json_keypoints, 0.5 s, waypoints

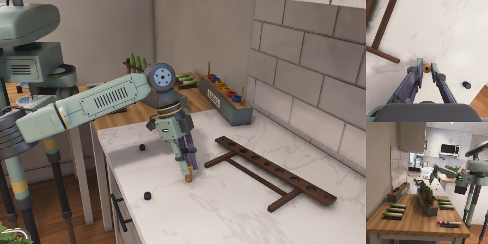R 646 -304 48, 29 -18 -94, -53 -85 0, 19. Base. Camera 606 -991 512, 3 90 -44, 100 -3 1
{"arm": {"points": [611.2, -282.0, 160.2, 656.1, -287.6, 47.5, 635.9, -320.4, 47.6]}, "base": [0.0, 0.0, 0.000]}

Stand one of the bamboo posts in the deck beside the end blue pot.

{"arm": {"points": [613.2, -279.1, 177.2, 656.6, -287.2, 64.4, 639.4, -315.1, 64.6]}, "base": [-0.2, 0.0, 0.000]}
